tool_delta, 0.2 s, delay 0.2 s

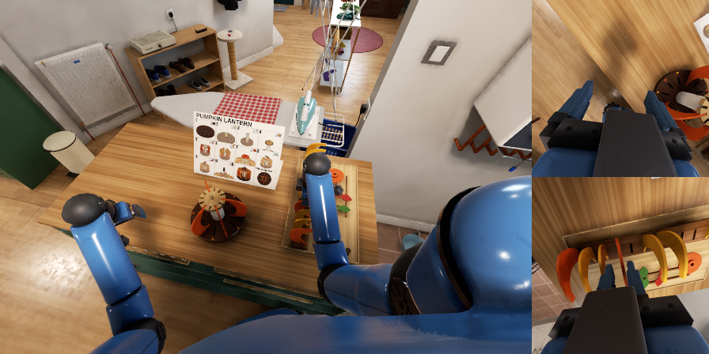R 153 716 436, 2 100 9, 23 -9 97, 25. L -450 651 316, -18 93 33, 87 0 49, 94. Base. Camera 1740, 0 80 60, 100 0 0

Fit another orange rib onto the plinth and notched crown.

R500499538500500500500 L500500500 B500500500
